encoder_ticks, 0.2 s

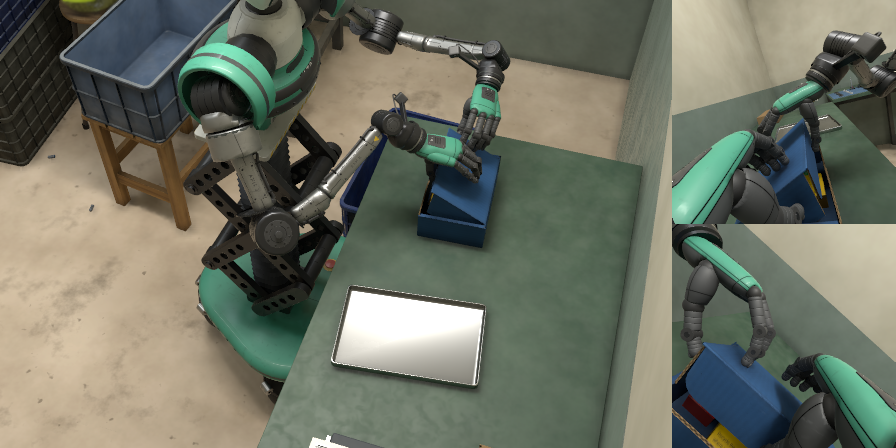R joints 33 27 -50 122 7 -77 43, 467 -6 968, 26 7 -96, 92 28 27, 82, tips 15 -3 124, 21 94 125, 4 94 125, -12 94 122, -28 96 107. L joints 26 31 -16 93 99 -78 -43, 451 96 973, -21 -57 -80, -39 80 -46, 50, tips 15 -15 124, 21 -79 125, 4 -80 126, -12 -80 121, -27 -82 109. Torso joints 311. Base. Camera 776 -1335 2409, -27 58 -77, 92 39 -3
2422,2354,1479,3441,2124,1168,2540,82,15,-3,124,21,94,125,4,94,125,-12,94,122,-28,96,107,2342,2396,1868,3101,3179,1156,1556,50,15,-15,124,21,-79,125,4,-80,126,-12,-80,121,-27,-82,109,311,0,0,2048

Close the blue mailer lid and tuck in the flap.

2415,2356,1475,3432,2114,1187,2542,67,14,3,125,21,94,125,4,94,125,-12,94,122,-28,96,107,2369,2409,1839,3113,3145,1139,1574,50,15,-15,124,21,-79,126,4,-80,126,-12,-80,121,-27,-82,109,311,0,0,2048
